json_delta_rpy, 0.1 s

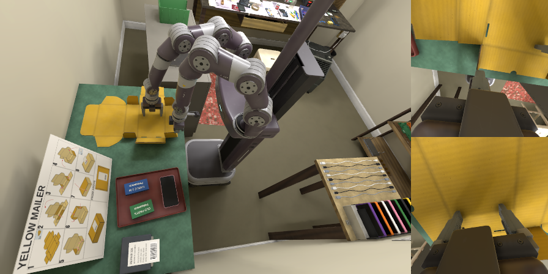R 470 -72 15, 0 0 -100, 100 2 0, 86. L 341 83 83, 1 0 -100, -1 -100 0, 0. Base. Camera 429 593 946, -24 -47 -85, -97 11 21

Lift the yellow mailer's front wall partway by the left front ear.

{"left": {"position": {"x": 9.5, "y": -0.2, "z": 2.6}}}
